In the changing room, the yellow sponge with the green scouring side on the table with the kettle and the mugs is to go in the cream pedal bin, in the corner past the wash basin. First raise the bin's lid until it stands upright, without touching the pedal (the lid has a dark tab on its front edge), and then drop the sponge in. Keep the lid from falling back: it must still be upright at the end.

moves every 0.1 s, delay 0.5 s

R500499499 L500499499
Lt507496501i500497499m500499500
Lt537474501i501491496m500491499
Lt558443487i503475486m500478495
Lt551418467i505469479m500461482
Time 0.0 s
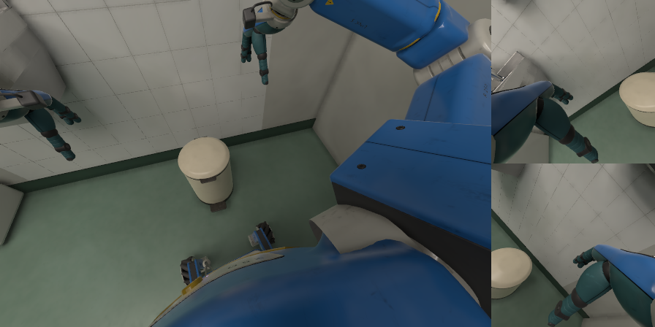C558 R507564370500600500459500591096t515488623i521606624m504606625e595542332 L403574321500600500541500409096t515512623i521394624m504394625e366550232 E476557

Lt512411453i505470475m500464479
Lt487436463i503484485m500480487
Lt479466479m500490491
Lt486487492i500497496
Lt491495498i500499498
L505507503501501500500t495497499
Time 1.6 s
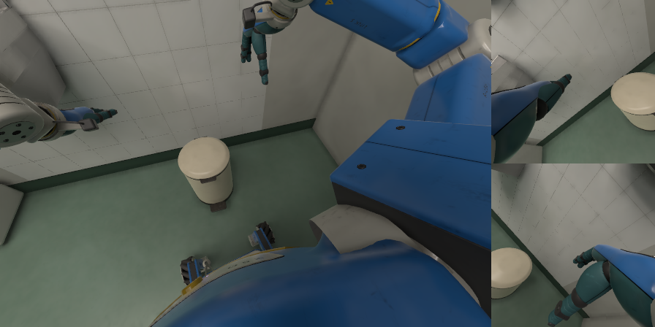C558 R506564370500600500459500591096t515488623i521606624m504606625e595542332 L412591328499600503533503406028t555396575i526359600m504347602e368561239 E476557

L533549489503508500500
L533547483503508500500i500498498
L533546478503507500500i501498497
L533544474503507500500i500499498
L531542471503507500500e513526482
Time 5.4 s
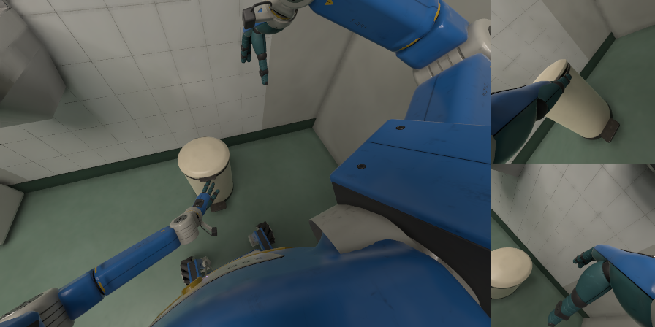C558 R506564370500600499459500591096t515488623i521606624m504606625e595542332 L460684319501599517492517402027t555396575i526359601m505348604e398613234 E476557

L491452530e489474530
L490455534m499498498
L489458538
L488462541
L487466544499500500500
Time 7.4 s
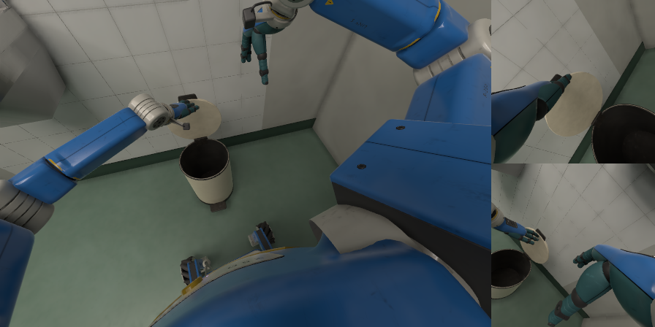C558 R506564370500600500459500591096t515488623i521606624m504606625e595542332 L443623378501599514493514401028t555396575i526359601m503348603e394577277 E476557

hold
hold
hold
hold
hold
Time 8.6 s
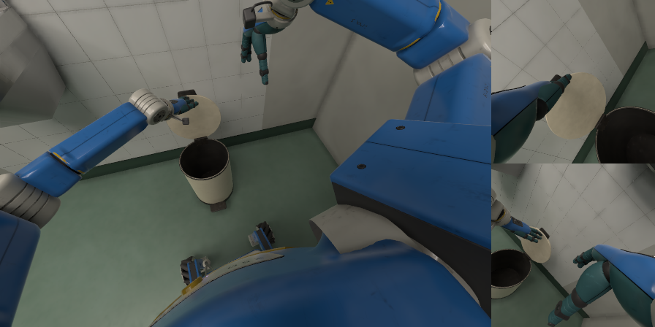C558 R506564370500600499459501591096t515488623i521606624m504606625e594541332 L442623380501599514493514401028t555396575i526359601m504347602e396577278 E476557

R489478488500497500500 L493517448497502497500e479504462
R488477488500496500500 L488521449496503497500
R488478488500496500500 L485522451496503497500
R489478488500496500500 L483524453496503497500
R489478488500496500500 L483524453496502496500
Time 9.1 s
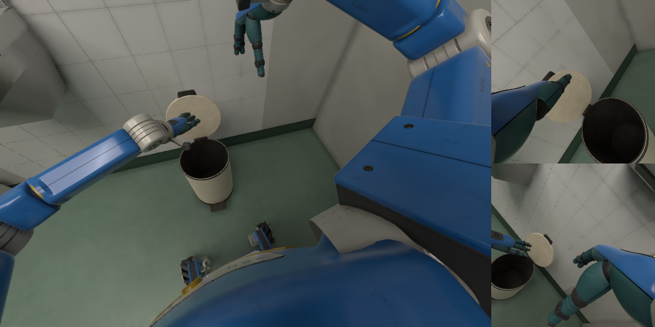C558 R502555365500600500453500588096t515488623i521606624m504606625e589538335 L447625354502599513492513401028t555396575i526359601m504347602e384582261 E476557

R489477488500496500500 L484524452496503496500
R488478488501496500500 L484523452496503497500
R489480489500497500500 L484524452496503497500
R490481489500497500500e488486502 L484524453496502497500
R493483491500497500500e492484499 L484523454496502496500
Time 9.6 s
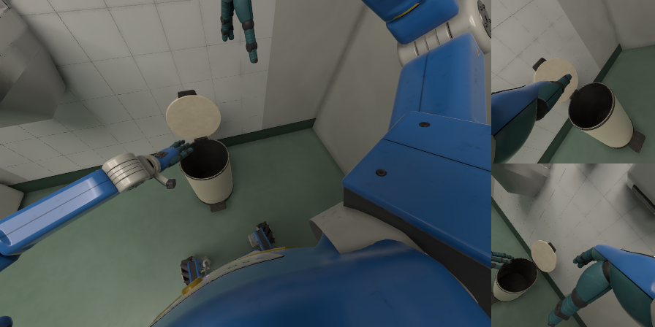C558 R496545360500600500448500586096t515488623i521606624m504606625e584535338 L441635332507599508489509401028t555396575i526359601m504347602e376582244 E476557

R494486492e495485498 L485521457497502497500
R495489494500498500500 L488517465497502497500
R496491496 L492513474
R498495498500499500500 L495507486
hold
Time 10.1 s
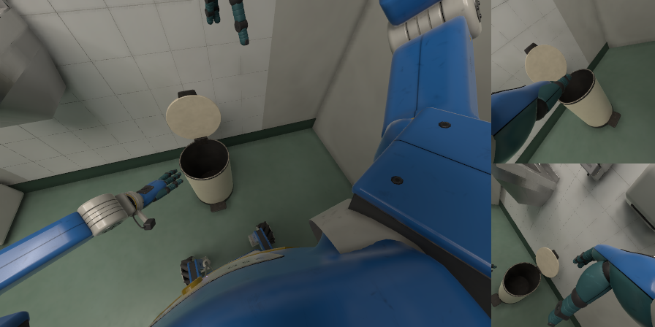C558 R491535355500600500443500582096t515488623i521606624m504606625e577529341 L434647308513599501485503401028t555396575i526359601m504347602e371578221 E476557

hold
hold
hold
hold
R502499499
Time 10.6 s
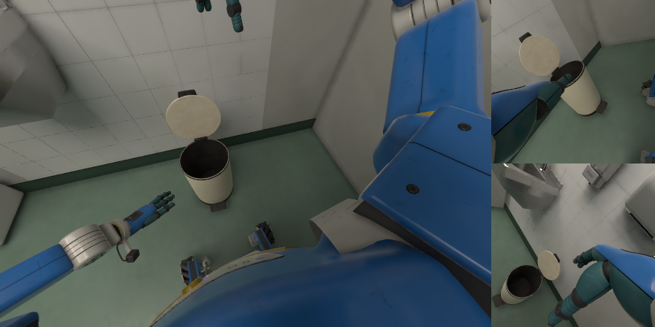C558 R488530353500600500441500581096t515488623i521606624m504606625e574525341 L428655292517598497482500402028t555396575i526359601m504347602e370573209 E476557

hold
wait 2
E502499
E514495
E538488
E570478
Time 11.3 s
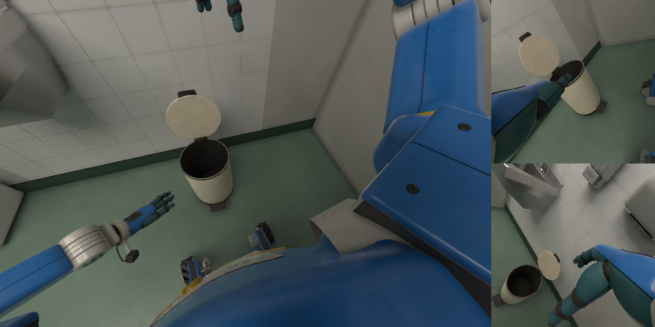C558 R489530353500600500441500580096t515488623i521606624m504606625e574525340 L428655292517598497482500402028t555396575i526359601m504347602e370572209 E476557

E602467
E630458
E649451
E660448
E661448
E653450
E636456
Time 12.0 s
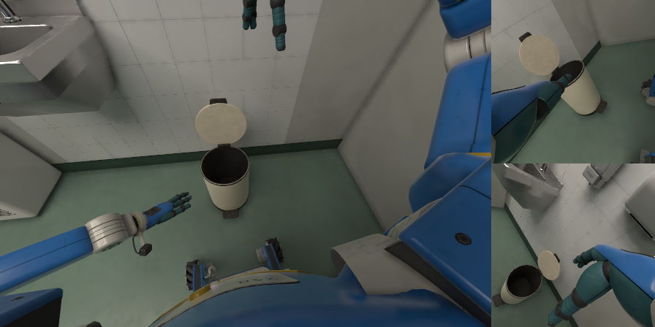C552 R523531350500600500467500594096t515488623i521606624m504606625e602526313 L448656310515598492454500411028t555396575i526359601m504347602e368574248 E493551

E609464
E576475
hold
R499499499
hold
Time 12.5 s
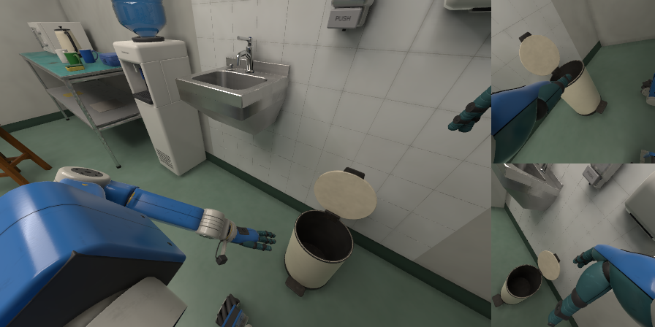C537 R599535294500600500546500589096t515488623i521606624m504606625e626530212 L518661322505598483404500472028t555396575i526359601m504347602e418578337 E539536

hold
hold
hold
hold
B500501500
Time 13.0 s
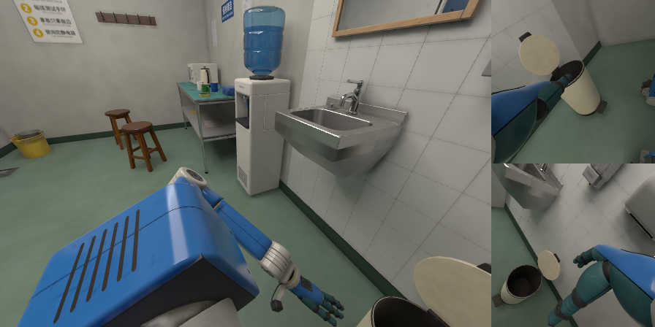C531 R613537258500600500572500569096t515488623i521606624m504606625e612532172 L546663310499598483400500505028t555396575i526359601m504347602e456580358 E558530

B500504501
B501510503
B502517505
B502524506
B502531507
L499500501 B503536509
B504542511
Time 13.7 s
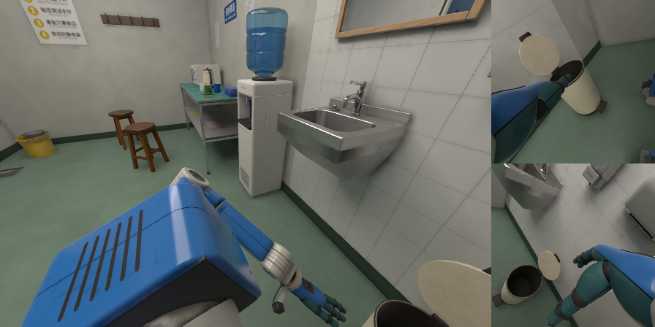C530 R613537257500600500573500569096t515488623i521606624m504606625e612532171 L546663310499599483400500506028t555396575i526359601m504347602e457580358 E559530

B504546513
B504552514
B504556515
B504561516
B505565517
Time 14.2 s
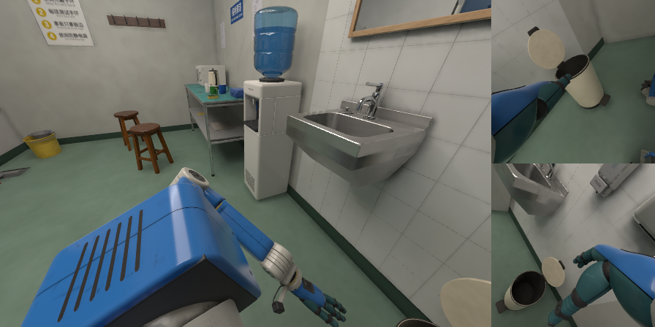C530 R613537258500600500573500569096t515488623i521606624m504606625e612532172 L546662311499599483400500506028t555396575i526359601m504347602e457580359 E559530

B505568517
B505571518
B505573519
B505575520
B505576520
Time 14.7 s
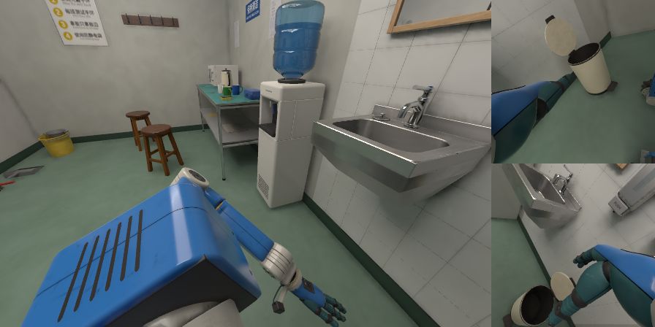C530 R613537258500600500573500569096t515488623i521606624m504606625e612532172 L546663311499599483400500506028t555396575i526359601m504347602e456580359 E559530

B505576520
B506577520
B506576520
B505575520
B505573520
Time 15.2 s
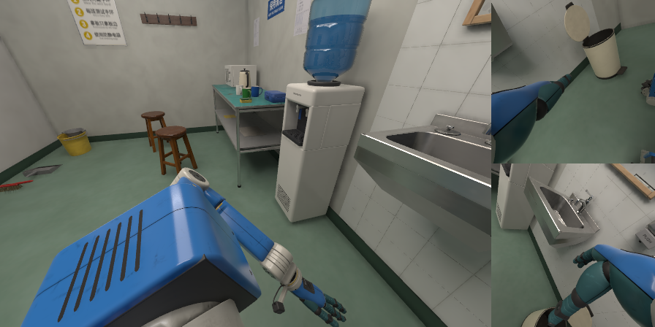C530 R613537258500600500573500569096t515488623i521606624m504606625e612532171 L546663310499598483400500506028t555396575i526359601m504347602e457580358 E559530

B505571519
B505569518
B505565517
B505562516
B504558515
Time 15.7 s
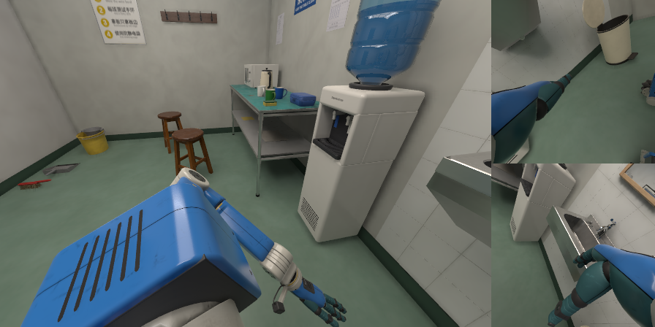C531 R613537257500600500573500569096t515488623i521606624m504606625e612532171 L546663310499598483400500506028t555396575i526359601m504347602e457580358 E559530

B504553514
B504549513
B503543511
B503537510
B502532509
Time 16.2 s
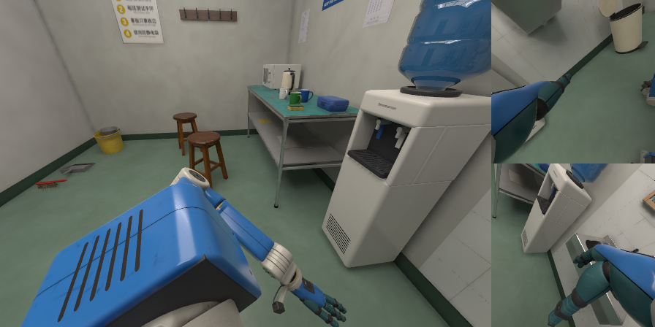C531 R613537257500600500573500569096t515488623i521606624m504606625e612532171 L546663310499598482400500506028t555396575i526359601m504347602e457580358 E559530

B502525507
B502519505
B502513503
hold
B501503501
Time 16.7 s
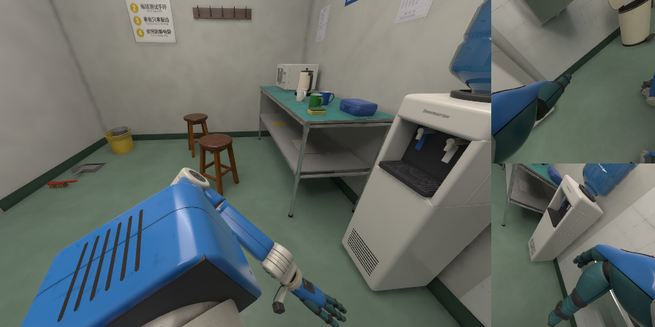C531 R614537257500600500573500569096t515488623i521606624m504606625e612532170 L547663310499598482400500506028t555396575i526359601m504347602e457580357 E559530

B504505503
B509510505
B514514507
B518519509
B522524511
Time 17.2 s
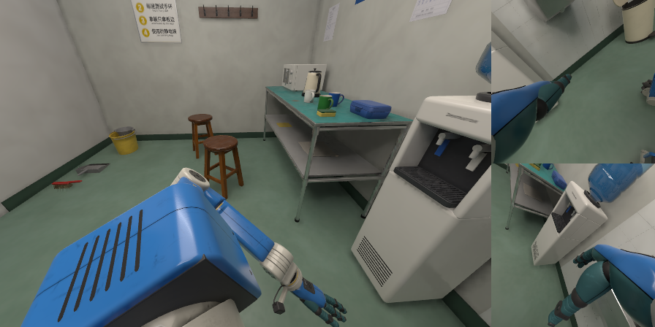C531 R614537257500600500573500569096t515488623i521606624m504606625e612532170 L547663309499598482400500506028t555396575i526359601m504347602e458580357 E559530

B526528514
B530531516
B534536518
B536539519
B540543521
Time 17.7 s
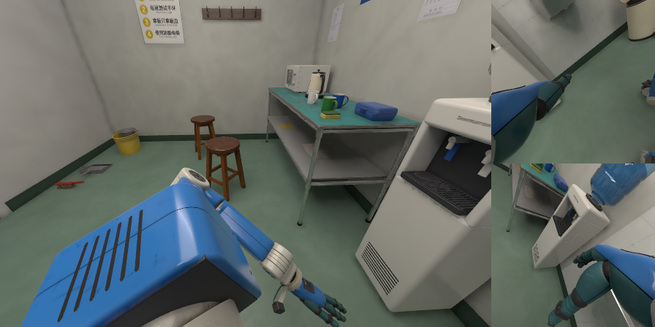C530 R613537258500600500573500569096t515488623i521606624m504606625e612532171 L546663310499599483400500506028t555396575i526359601m504347602e457580358 E559530

B542546523
B545549524
B547551525
B548553526
B549554527
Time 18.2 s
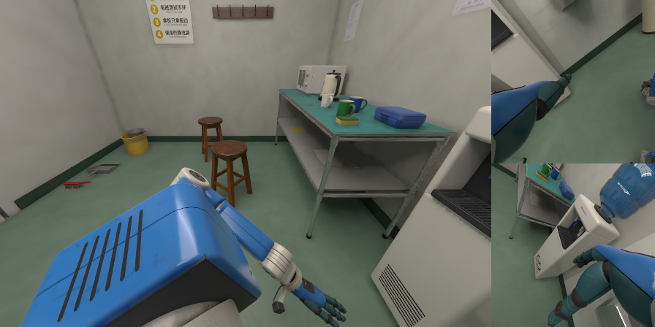C530 R613537258500600500573500569096t515488623i521606624m504606625e613532176 L546663310499599483400500506028t555396575i526359601m504347602e456580361 E559530

B551555527
B552556528
B552557527
B552557527
B552557528
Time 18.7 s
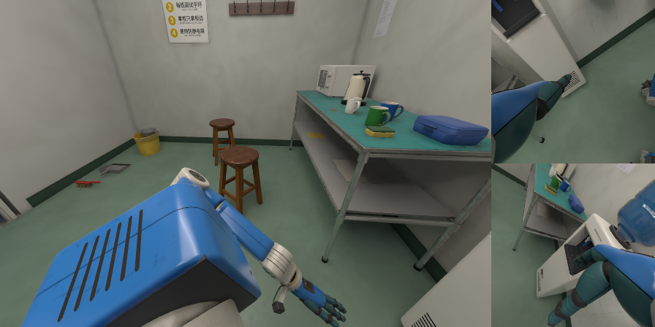C530 R613537258500600500573500569096t515488623i521606624m504606625e612532171 L546663310499598483400500506028t555396575i526359601m504347602e457580358 E559530

B550555528
B549554527
B547552525
B546549524
B544547524
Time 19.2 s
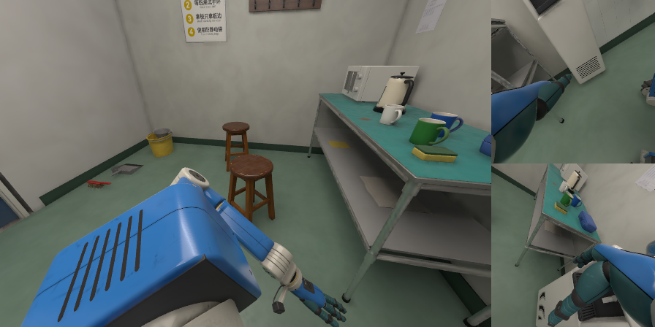C530 R613537257500600500573500569096t515488623i521606624m504606625e612532171 L546663310499599483400500506028t555396575i526359601m504347602e457580358 E559530

B541545522
B538542520
B536538519
B532534517
B528531515
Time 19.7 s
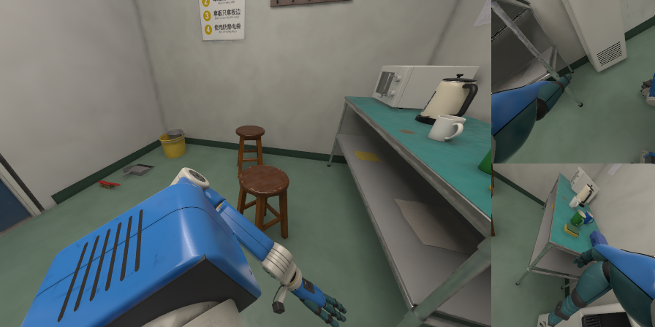C530 R613537257500600500573500569096t515488623i521606624m504606625e612532171 L546663310499598483400500506028t555396575i526359601m504347602e457580358 E559530

B525527513
B521522511
B516517509
B511512506
B507507504
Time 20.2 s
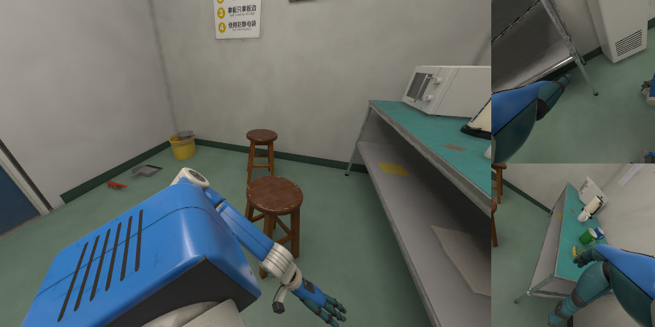C531 R613537257500600500573500569096t515488623i521606624m504606625e612532170 L546663310499598482400500506028t555396575i526359601m504347602e457580357 E559530

B503503502
hold
hold
hold
hold
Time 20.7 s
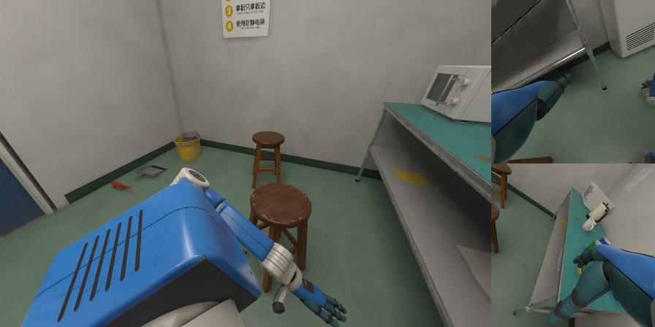C531 R614537257500600500573500569096t515488623i521606624m504606625e612532170 L546663309499598482400500506028t555396575i526359601m504347602e457580357 E559530

E499500
E485502
E458504
E424507
E392510
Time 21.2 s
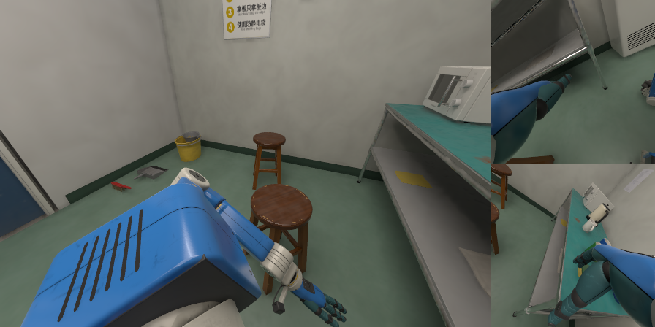C530 R613537257500600500573500569096t515488623i521606624m504606625e612532171 L546663310499598483400500506028t555396575i526359601m504347602e457580358 E559530

E367512
E352513
E350513
E360513
E382511
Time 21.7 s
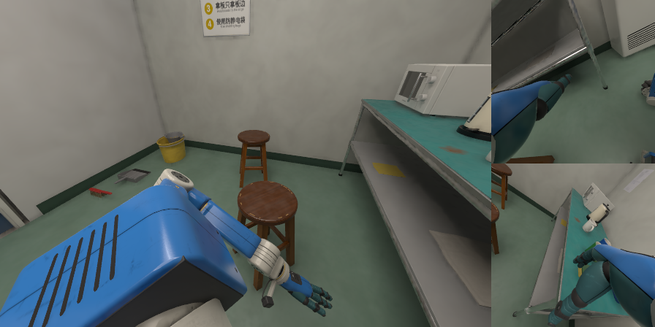C531 R609537272500600500563500578096t515488623i521606624m504606625e619532186 L536662316501598483400500492028t555396575i526359601m504347602e441580351 E551531

E414508
hold
hold
hold
hold
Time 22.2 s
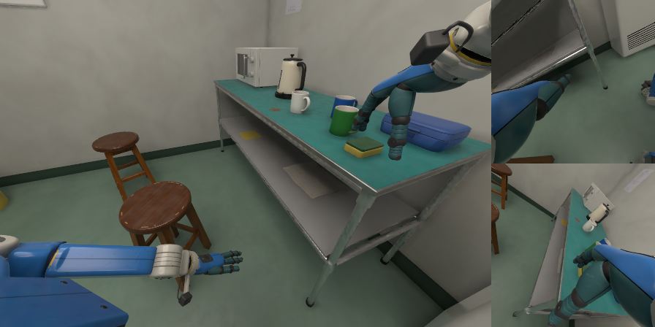C535 R555536335500600500495500600096t515488623i521606624m504606625e619531277 L471661318513598488431500428028t555396575i526359601m504347602e377579282 E509534

hold
hold
hold
R505501510500500499500t500502500i500499500m500499500
R509503522501499498500t500508502i500495501m500497500
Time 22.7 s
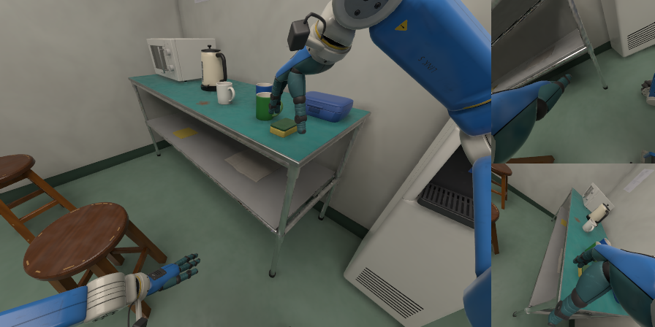C537 R522535347500600500466500594096t515488623i521606624m504606625e601530311 L447661306516598492455500411028t555396575i526359601m504347602e368578244 E492536

R513506535501499497500i500494502m500495500
R515507541502499497500t500503501i500496501m500495500
R517507545502499497500t500503501i500497501m500500501
R518507546502498496500t500508501i500494501m500499500
R518506546502498496500t500501500i500502499m500496500
R517507545502499496500t500501499i500504498m500496499
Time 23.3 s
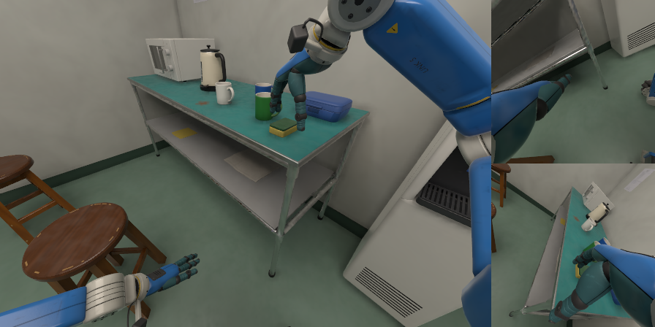C537 R525537355502600501465500594094t515494624i521602625m504604625e601532311 L447661306516598492455500411028t555396575i526359601m504347602e367578243 E492536

R517507544502499496500i500506498m500496500
R516506541502499497500t500501499i500500498m500496500
R512504533502499497500t500507501i500503499
R509503524502499498500t500501500i500505498
R505501512i500501499m500499500
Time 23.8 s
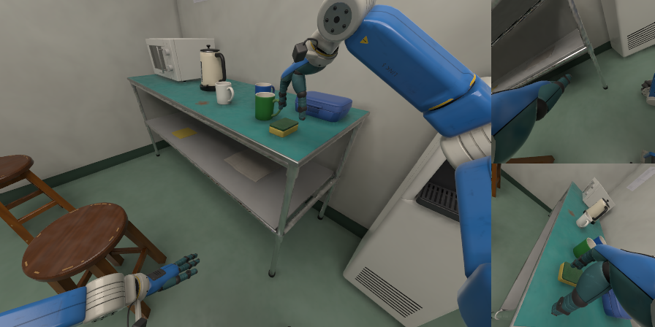C537 R533541378509600503463501593083t515498625i521594628m504599625e598534314 L447661306516598492455500411028t555396575i526359601m504347602e367578243 E492536

hold
Ri500497500
Rt500510501i500496501m500496500
Rt501523500i500488502m500492500
Rt500503500i500499500m500499500
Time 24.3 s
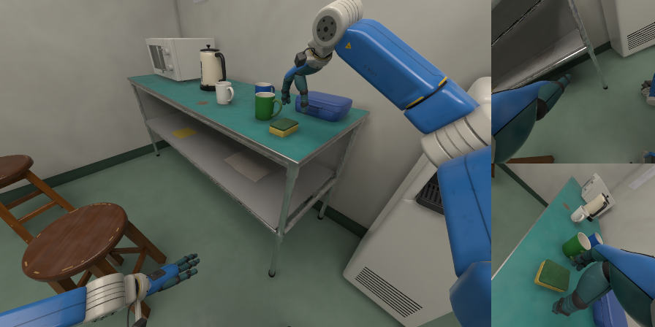C537 R539543393513599505461501592080t515501625i521598626m504595625e594535317 L447661306516598492455500411028t555396575i526359601m504347602e367578243 E492536

R499500501t500491499i500503499m500503500
R495508508
R491517515
R490527519
R491531518501500500500
R494532511
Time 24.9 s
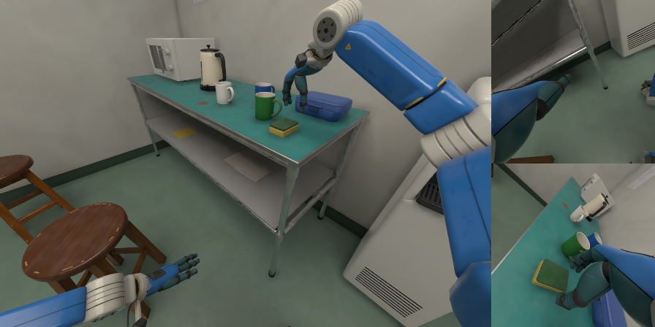C537 R539543393513599505461500592059t516514625i521588627m504589625e594535317 L447661306516598492455500411028t555396575i526359601m504347602e367578243 E492536

R497531505
R499528501
R500523499
R501513499
R501504499
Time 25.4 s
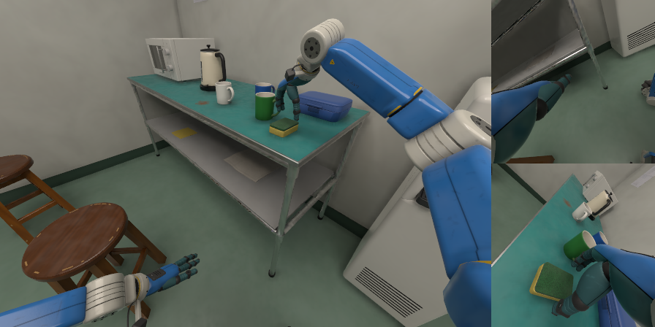C537 R536553400513599505461500592079t515500624i521594626m504594625e590539320 L447661306516598492455500411028t555396575i526359601m504347602e368578243 E492536

hold
Rt500506500i500496500m500494500
R500499499t500512500i500490500m500488500
Rt500512500i500490500m500488500
Rt500511500i500491500m500488500
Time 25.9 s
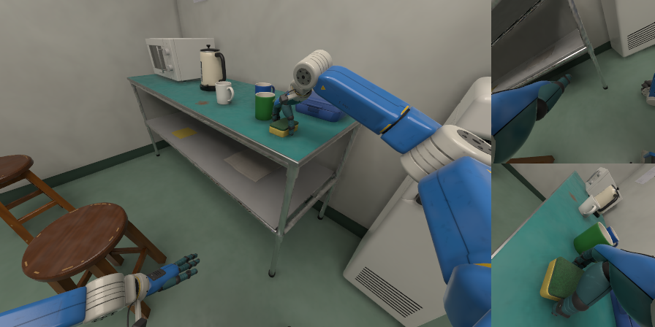C537 R535566402513599506461500592079t515499624i521594626m504594625e592545320 L447661306516598492455500411028t555396575i526359601m504347602e367578243 E492536

Rt499510500i500490500m500495500
Ri500496500m500494500
Rt499498500i500496500m500500499
Rt500501500i500498499m500497499
Rt500506499i500495499m500496499
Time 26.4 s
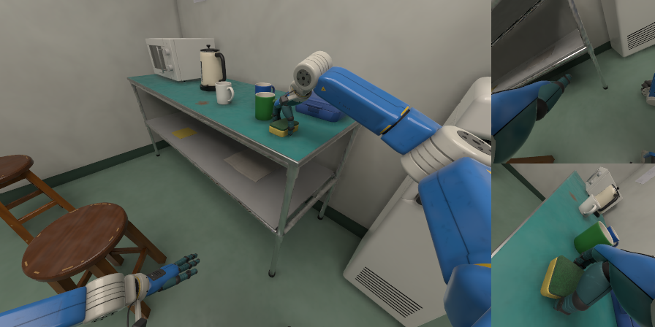C537 R535566402513599506461500592064t516507624i521586626m504586626e592545320 L447661306516598492455500411028t555396575i526359601m504347602e367578243 E492536

Rt501513499i500493499m500494499
hold
Rt500511499i500494499m500494499
Rt500510499i500494499m500494499
Ri500494499m500494499
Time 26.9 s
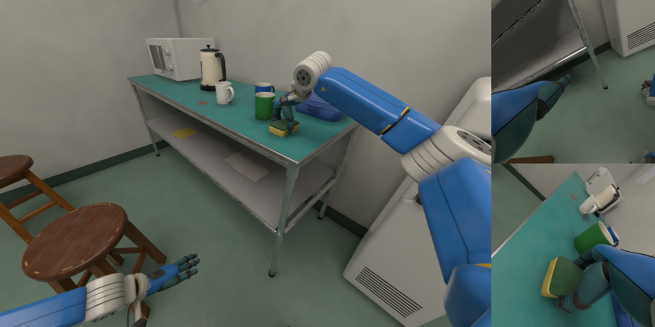C537 R535566402513599506461500592058t515508625i521580626m504583625e592545320 L447661306516598492455500411028t555396575i526359601m504347602e367578243 E492536

Rt500509499m500494499
Ri500495500m500494500
R501492499t500509500i500495500
R501480499t499509499i500494499m500494499
R500468498500501500500t499507499i500495499m500495499
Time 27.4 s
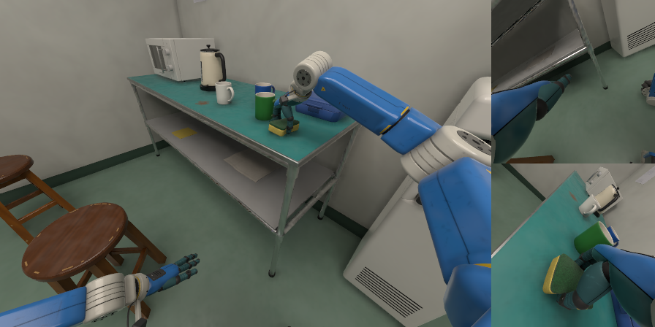C537 R535566402513599506461500592046t516516624i521575625m504580625e592545320 L447661306516598492455500411028t555396575i526359601m504347602e367578243 E492536

R499461496t499505499i500496499
R497461488500500501500t499503500i500498500
R495465476499500503500t499502500i500499500m500497500
R493472465498500504500t499502500e508493494
R491479456498500505500t499502500i500499500e513497492
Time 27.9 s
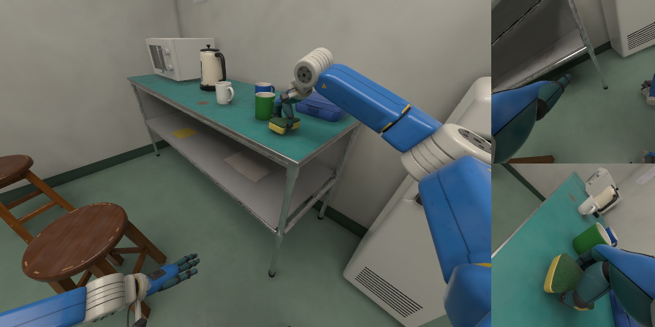C537 R535563402513599506461500592041t516519624i521573625m504577625e591544320 L447661306516598492455500411028t555396575i526359601m504347602e367578243 E492536

R490486453498500505500i500499500
R490488453497500506500t500503500
R491490459497500505500i500499500
R493492467498500504500
R496495479498500503500t500507499i500497499
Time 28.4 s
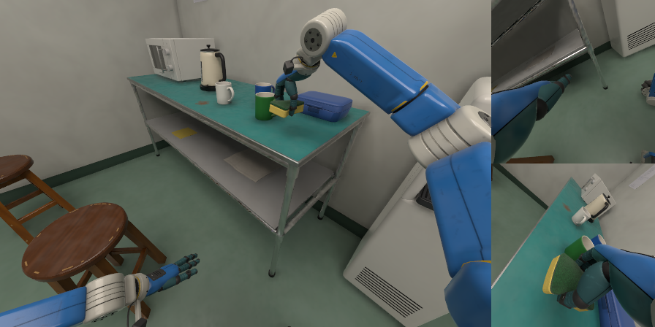C537 R533546394510599504462500592043t516516624i521573625m504577626e591536319 L447661306516598492455500411028t555396575i526359601m504347602e367578243 E492536

R498497490t500509499i500495499m500496499
R500499497
Rm501495499
hold
Rt499505500i500498500m500496499
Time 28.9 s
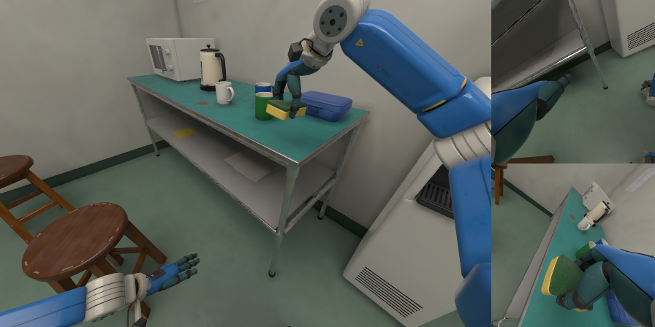C537 R528540373502600501462499592047t516514625i521574625m504577626e598535314 L447661306516598492455500411028t555396575i526359601m504347602e367578243 E492536

Rt499504500i500499500m500497499 B497497497
Rt499503500 B493493490
Ri500499500 B487488483
Rm500497500 B481483476
B474477469
Rt500505500i500497500 B469473463
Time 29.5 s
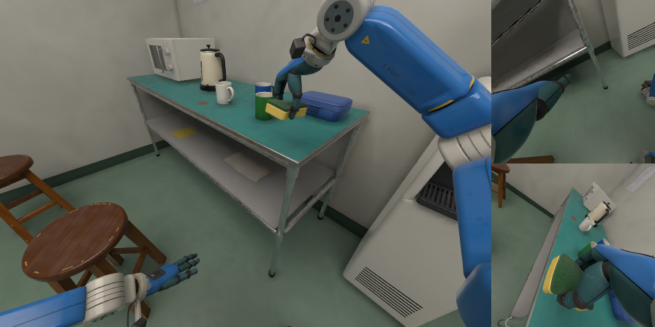C537 R527540370500600500462500592043t516516624i521573625m504576626e599535314 L447661306516598492455500411028t555396575i526359601m504347602e367578243 E492536

B464469456
B460466451
Rt499506499 B456462446
B452459441
B449457437
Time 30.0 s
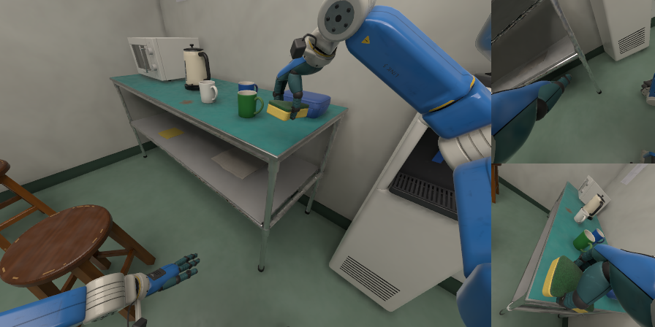C537 R527540370500600500462500592046t516514625i521574625m504577626e600535313 L448661306516598492455500411028t555396575i526359601m504347602e368578243 E492536

B445455433
Rt500505500i500498500 B443453431
Rt500504500 B442452429
Rm500497499 L501498499 B443453430
Ri500498499 B442453430
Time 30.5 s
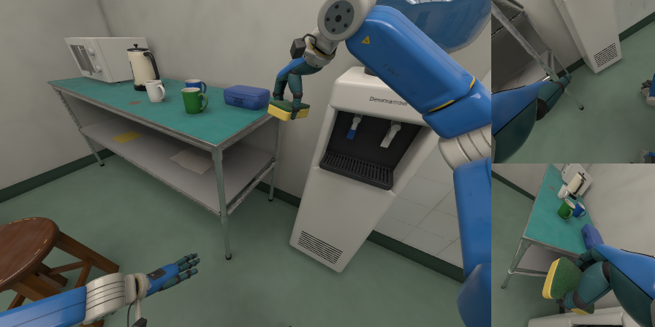C537 R527540370500600500462500592046t516514624i521574626m504577626e599535313 L447661306516598492455500411028t555396575i526359601m504347602e368578243 E492536

B442452430
Rt500506499i500497499m500496499 B444453431
Rt500510499i500495499m500495499 B446455434
Rt500513499i500493499m500494499 B449457438
Rt500513499i500493499 B451459440
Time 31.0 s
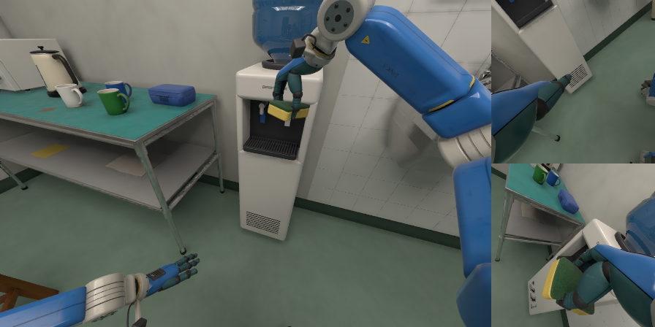C537 R527540370500600500462500592047t516513624i521574626m504577626e598535314 L447660306515599492455500411028t555396575i526359601m504347602e367578243 E492536

Rt500509499i500495499 B455462445
Rt499506499i500497500m500496499 B459466450
Rt499503500i500498500m500497499 B464469456
R497499500500500499500t499502500i500499500 B469473462
B475477468
